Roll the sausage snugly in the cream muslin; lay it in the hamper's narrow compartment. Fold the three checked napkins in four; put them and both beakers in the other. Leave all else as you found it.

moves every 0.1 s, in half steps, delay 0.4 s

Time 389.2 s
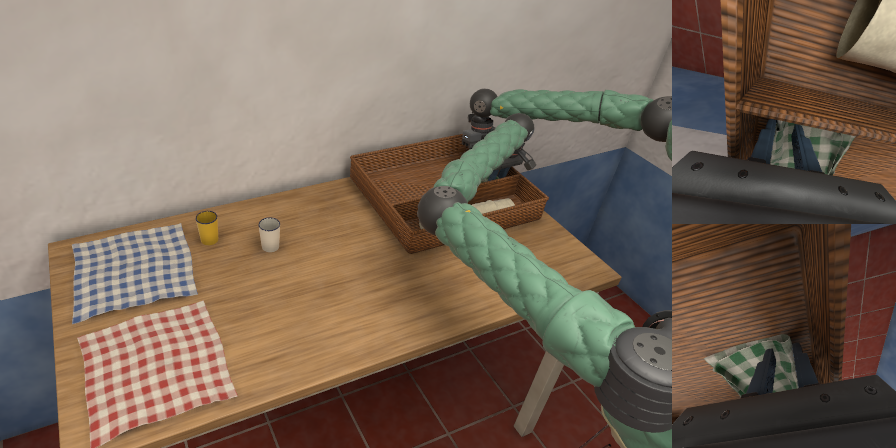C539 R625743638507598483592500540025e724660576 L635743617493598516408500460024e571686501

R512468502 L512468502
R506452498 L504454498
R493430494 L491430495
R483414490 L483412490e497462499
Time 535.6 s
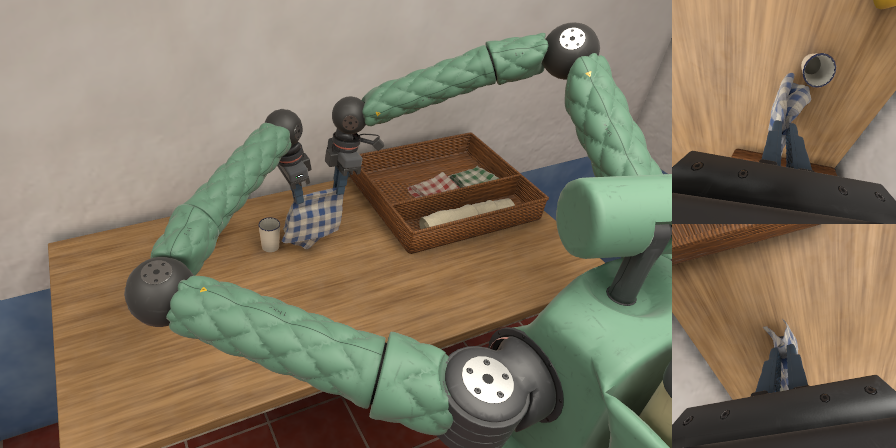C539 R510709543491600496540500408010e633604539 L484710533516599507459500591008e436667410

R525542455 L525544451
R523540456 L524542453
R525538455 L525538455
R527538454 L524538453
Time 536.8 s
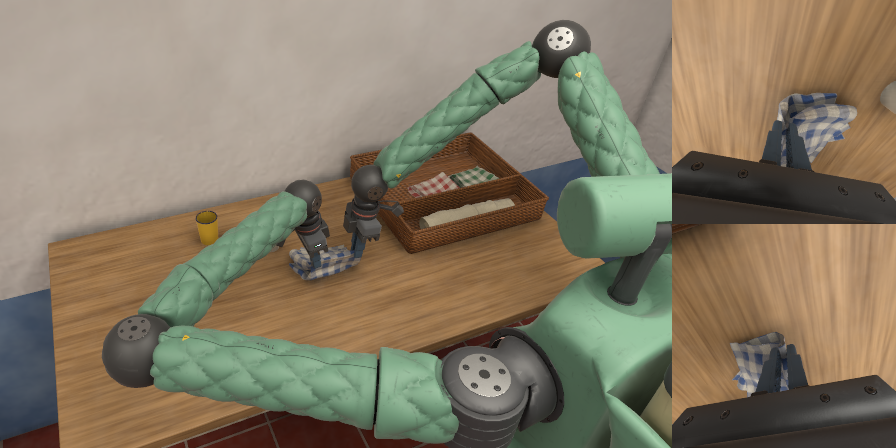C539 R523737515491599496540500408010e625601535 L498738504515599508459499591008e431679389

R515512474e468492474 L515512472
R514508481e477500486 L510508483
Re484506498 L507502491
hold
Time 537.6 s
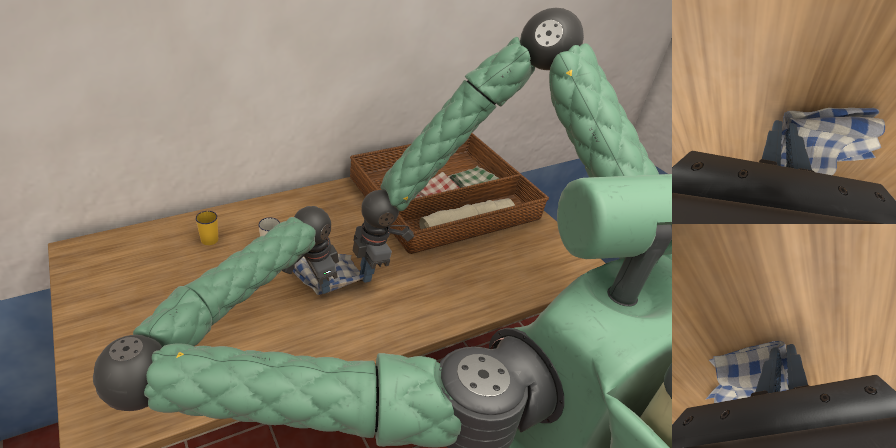C539 R528744504491599496540500408010e614591520 L503744493516599508459499591008e430681382

R505496496500502500510 L505496496500502500510
R506496493500502500521 L505496491500502500523
R507498491e489508500 L506498489
R507498491500500500517e489506500 L505496491500500500525
R505494491e493508503 L506494493
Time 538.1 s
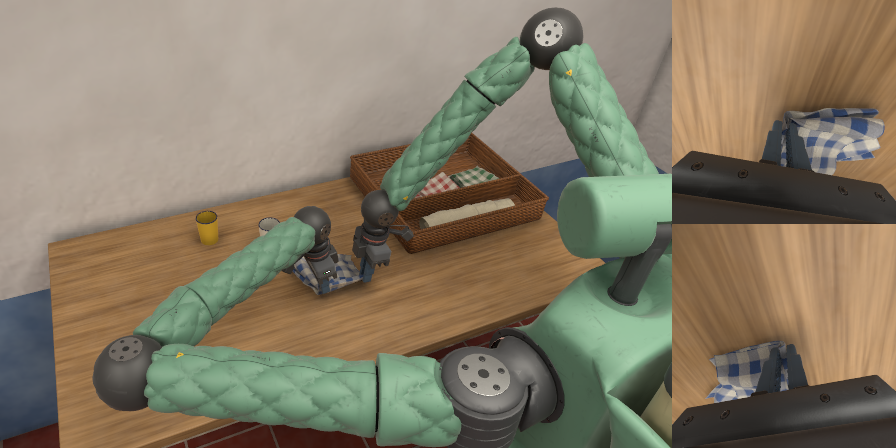C539 R528744503491600496540500408010e614591520 L503744493516598507459500591008e430681381

R506488493e500508506 L507488495
R506476493e507504508 L507476495
R506466498500498500500e515500511 L505464496501498502500
R506464508501492502500 L500464494501492502500
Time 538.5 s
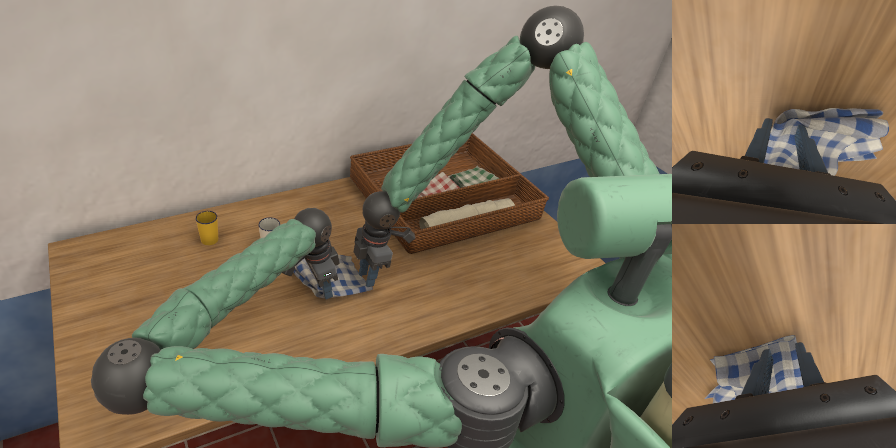C539 R529743502491600496539500408033e613589518 L504744491516598507460500592033e430681380

R505466524501486502503 L493470494500486500503
R506464536500480500500 L488466496498480501500
R506458547498474501505 L484460498498474501500
R503460549498472501500 L488464498499472503500
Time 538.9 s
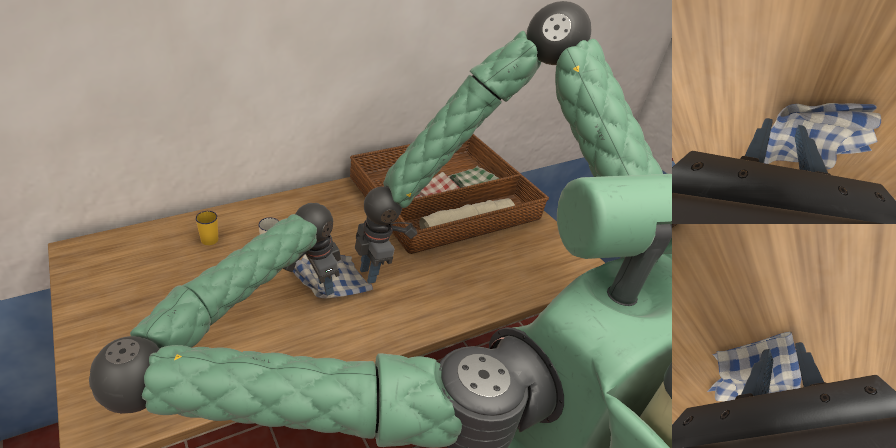C539 R530738502491599496542501409033e617587518 L504738490515599508457499590033e430679379

R496466547500472500500 L491472499499472503503
R487476542502470499500 L495480504498470501500
R481480544500466500500 L497488508498466501500
R478484546500466500500e503538533 L503492512499466503500e501494519
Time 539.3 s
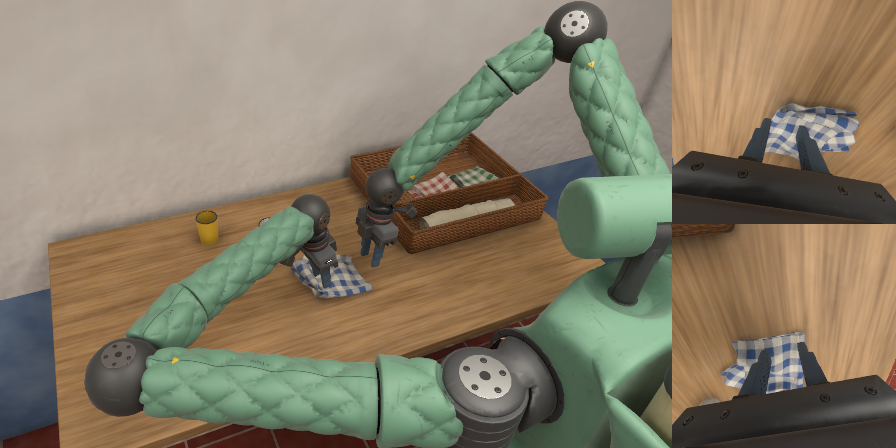C539 R530730511491599494557500418038e630591528 L501731489513599510442499582036e430677376

R477484550500466500504e500556543 L507494517499466503500e502492525
R474484547500464500500 L508494520498466501500
R476488551500464500505 L510496524498464501504
R477490548500466500500 L511496526499464503500
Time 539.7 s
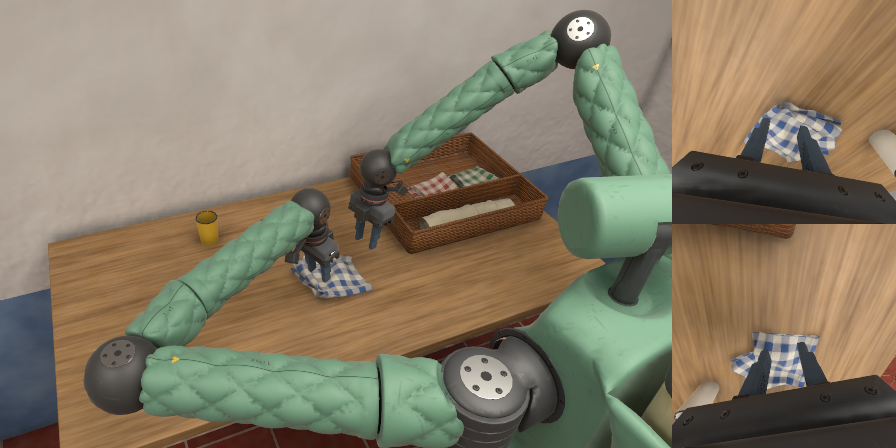C539 R527726521493599492575500434038e634598535 L500729491509599511424500566039e430675377

R476490547501466502500 L510494524499464503505
R478492541501466502500 L512496523498466501500
R479492539500466500500 L512496525500466500500
R482496535500466500503 L513498527498466501500e507496545
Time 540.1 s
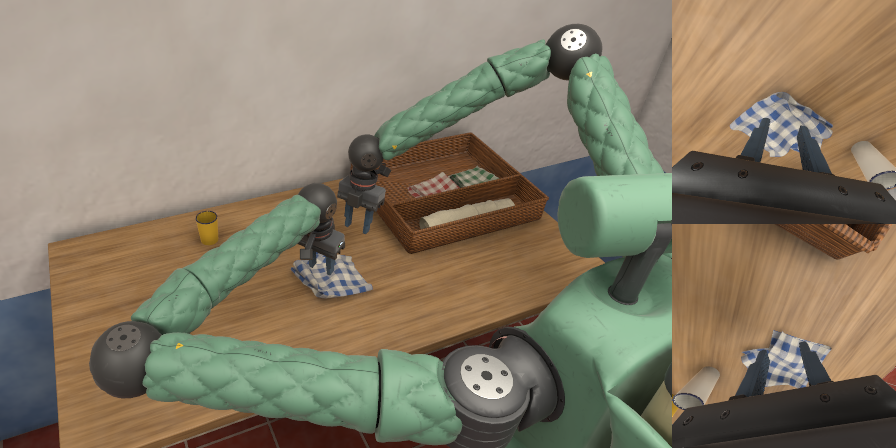C539 R521724532496599490590499456043e635608543 L501729496505599512410499543039e430674384

R481498532501464502500e473544513 L514498529498466501500
R480498525501464502500e469536513 L517496530497466499500e508500551
R475492523503466501500e463534511 L517496532497464499503
R475502519502466499500e463548509 L519508531496464500500
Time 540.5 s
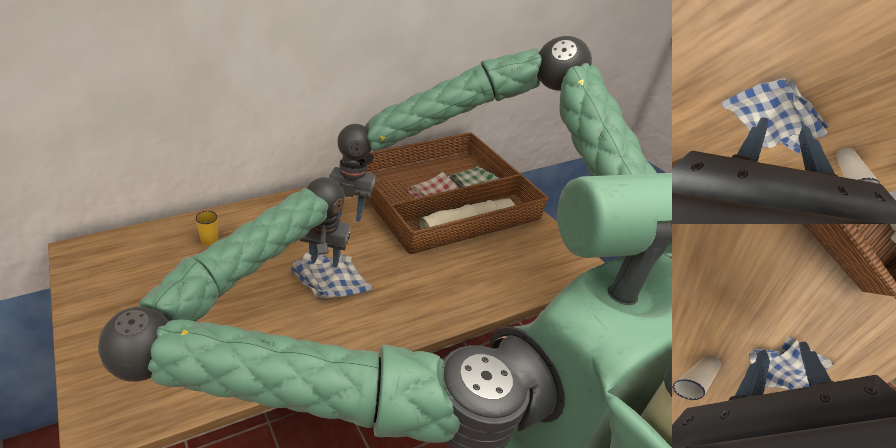C539 R516723541498599489598499480046e634616547 L503729502502599512402499519044e432673392

R473496518500466500500e463542504 L520504533496466500500
R472496516500466500503 L523504536496466500500
R472496511501466502500 L526506537497466499500
R473498507501468502500 L523506536498468501500
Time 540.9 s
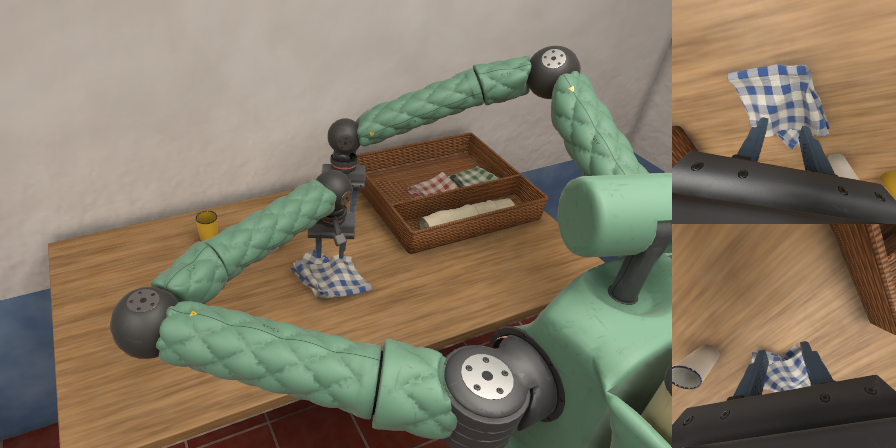C539 R510723546501599490600500507046e629622548 L506729509499600509400500492047e433672402

R476498505501472502500 L522504532498472501500
R482496503500478500500 L517502525498478501500
R489496500500484500500 L514500518498484501500
R495498498 L508500510500492500500
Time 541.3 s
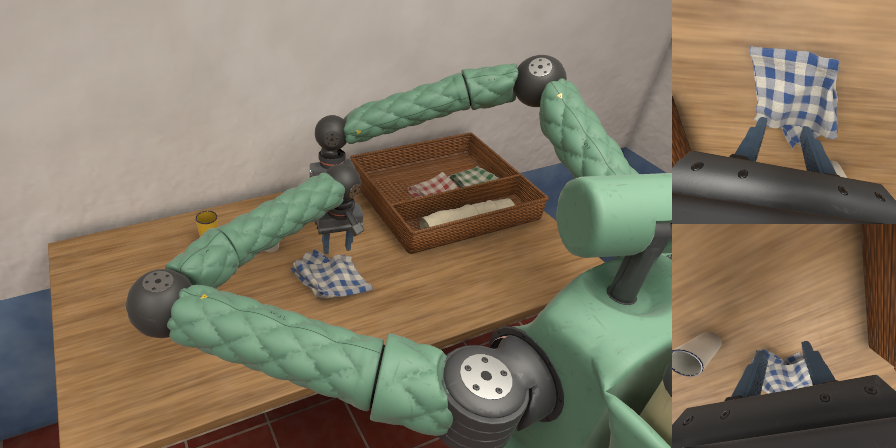C539 R504723549503599490595500531049e623627549 L511731517498600506405500468047e437673413

R500496500 L505498502
hold
hold
hold
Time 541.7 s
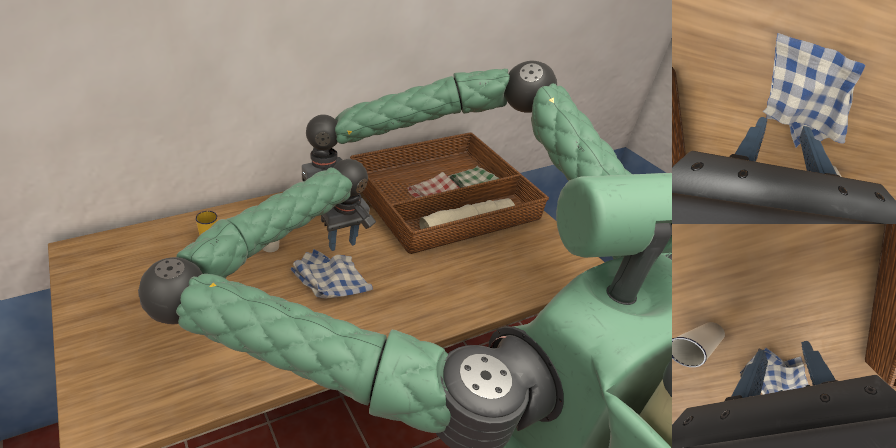C539 R501723550505599490590500543049e620629548 L513732521497600504410499456047e439673419

hold
R504498500 L503498501
R507498501 L505498502
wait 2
R502496499
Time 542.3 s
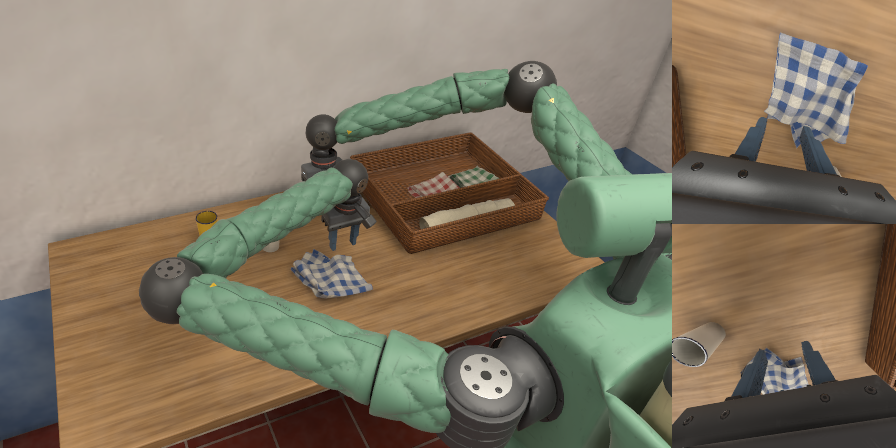C539 R501723550504599491591500542049e620629548 L513732521497600505410499456047e439673419

hold
L505502502
L511516506499500498500
L517532510497498499500e507518523
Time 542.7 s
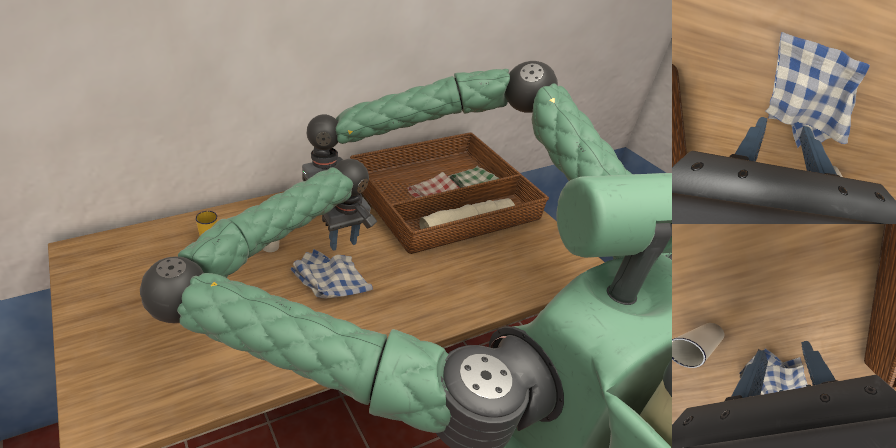C539 R501723550504599491591500542049e620629549 L514732521497600505410499456047e439673419

L519542509497498499500e509524527
L516544508499498498500e509526522
L508542503
L502534499
L501526497
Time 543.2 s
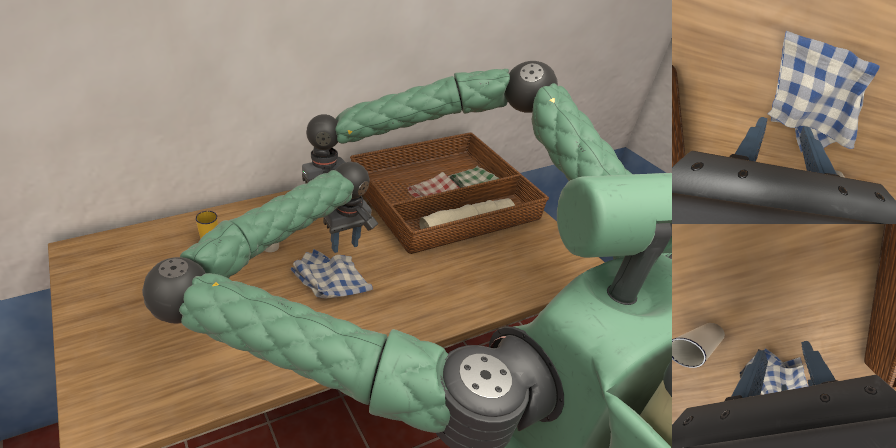C539 R501723550504599490591500542049e620629549 L516737523498600503410500456047e440675423

L504520498
L504512500
L503506501
hold
